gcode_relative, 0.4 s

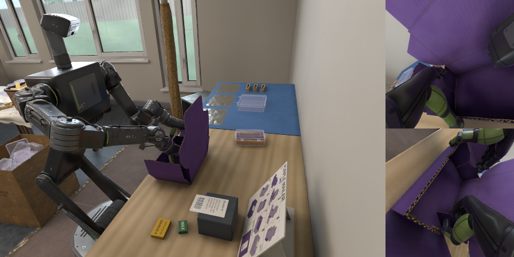R 572 -79 37, 39 -25 -89, 18 97 -19, 0, tips 24 36 108, 20 50 106, 6 46 60, -10 43 56, -22 42 51. L 507 95 76, 13 5 -99, -92 -36 -14, 96, tips 14 19 118, 21 -114 119, 4 -117 119, -12 -115 116, -28 -113 96. Base. Camera 903 -820 658, -31 83 -46, 95 31 -8

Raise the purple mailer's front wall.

T1 G91 G1 X0.0 Y-0.9 Z-3.5
T1 M100 (thumb) -0.7 0.4 -1.7
T2 G91 G1 X-1.0 Y0.0 Z-2.8
T2 M100 (thumb) 0.6 1.2 0.0
T2 M100 (index) 0.0 1.0 0.5
T2 M100 (middle) -0.6 0.7 -0.3
T2 M100 (ring) 0.0 2.8 1.8
T2 M100 (little) 0.0 2.6 1.3
